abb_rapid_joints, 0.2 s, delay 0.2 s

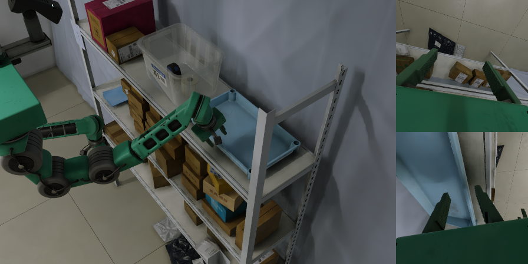R joints 23 20 61 45 61 -133 -60, 599 -439 1447, 40 5 -92, -92 -1 -40, 54. L joints -26 -24 26 88 36 -110 61, 319 82 1028, 0 0 -100, 0 100 0, 104. Torso joints 630. Base. Camera -66 -1250 2576, 40 56 -72, 81 -59 -1
T_ROB_R: MoveAbsJ [23.2,20.4,61.3,44.7,61.4,-133.3,-59.7], vmax, fine, tool0;
T_ROB_R: g_MoveTo 53.8;
T_ROB_L: MoveAbsJ [-25.8,-23.9,25.9,88.5,35.6,-110.1,61.4], vmax, fine, tool0;
T_ROB_L: g_MoveTo 104.0;
Set_torso [630.4];
Set_base [0.0,0.0,0.0];

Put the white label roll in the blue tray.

T_ROB_R: MoveAbsJ [16.5,30.0,64.5,38.1,62.0,-140.7,-56.1], vmax, fine, tool0;
T_ROB_R: g_MoveTo 102.2;
Set_base [0.1,-0.1,0.0];
